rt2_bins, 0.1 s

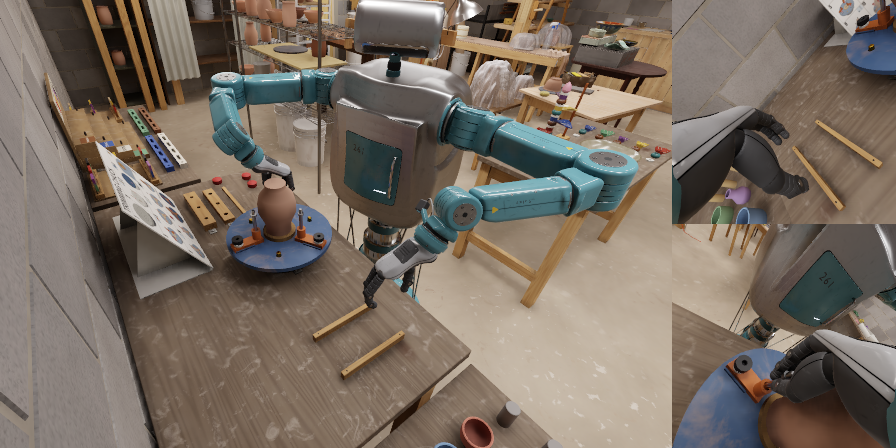R 377 -148 163, 0 0 -100, -84 54 0, 0, tips 15 39 124, 24 50 125, 5 56 124. L 477 300 172, 0 -1 -100, -92 39 0, 64, tips 15 -7 124, 24 -86 126, 6 -86 126. Base. Camera 910 509 706, -61 -50 -61, -65 76 3

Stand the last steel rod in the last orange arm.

0 128 128 128 128 128 128 254 128 126 128 128 129 129 128 130 128 128 128 128 128 128 128 85 128 128 128 128 128 128 128 128 128 128 128 128
